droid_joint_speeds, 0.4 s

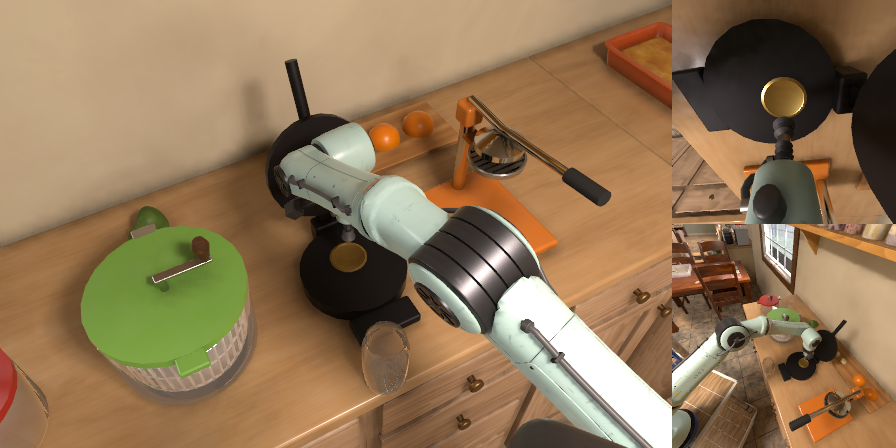R joints -68 60 -20 60 19 63 89, 680 508 1001, 0 0 -100, 64 76 0, 40. Camera 52 286 1805, 61 24 -76, 31 -95 -5

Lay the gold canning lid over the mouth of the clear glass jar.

[-0.03, 0.10, -0.06, 0.01, 0.09, -0.08, -0.02, 1.00]
